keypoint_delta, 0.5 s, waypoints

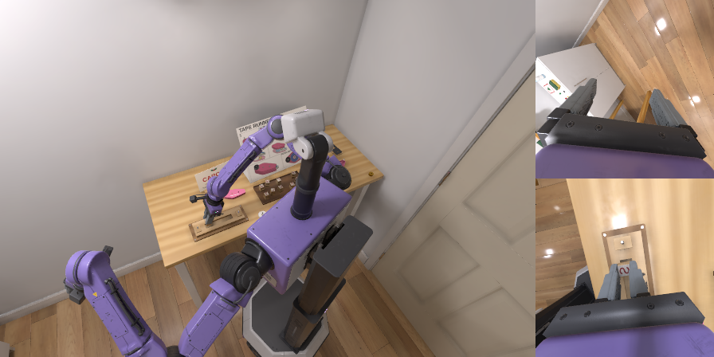R -229 1068 663, -31 94 -15, -45 0 89, 19. L -494 857 260, -40 91 -5, 86 36 -36, 94. Base. Camera 1142, 3 76 65, 100 -4 0

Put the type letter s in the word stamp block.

R497516501492499518510499483 L500500500 B500500500
